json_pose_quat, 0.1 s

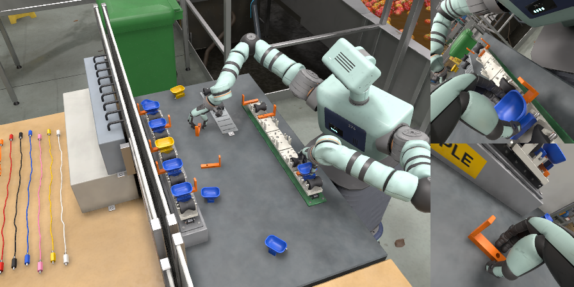R 492 -467 863, 0 0 -100, 71 -70 0, 26, tips 13 20 105, 18 59 105, 3 59 106. L 376 29 936, 0 0 -100, 33 94 0, 38, tips 13 -14 104, 18 -65 105, 3 -65 105. Base. Camera 1178 563 1904, -44 -59 -68, -79 61 -2
{"right": {"position": [0.492, -0.467, 0.863], "rotation": [0.001, -0.922, -0.386, 0.000], "gripper": 0.026, "thumb": [0.013, 0.020, 0.105], "index": [0.018, 0.059, 0.105], "middle": [0.003, 0.059, 0.106]}, "left": {"position": [0.376, 0.029, 0.936], "rotation": [0.000, -0.168, -0.986, 0.000], "gripper": 0.038, "thumb": [0.013, -0.014, 0.104], "index": [0.018, -0.065, 0.105], "middle": [0.003, -0.065, 0.105]}, "base": [0.000, 0.000, 0.000]}

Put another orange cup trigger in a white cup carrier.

{"right": {"rotation": [0.000, -0.923, -0.384, 0.001], "gripper": 0.025, "thumb": [0.013, 0.022, 0.105], "index": [0.018, 0.058, 0.105], "middle": [0.003, 0.057, 0.106]}, "left": {"rotation": [0.001, -0.168, -0.986, -0.001], "gripper": 0.023, "thumb": [0.015, -0.033, 0.100], "index": [0.017, -0.052, 0.103], "middle": [0.003, -0.058, 0.104]}}
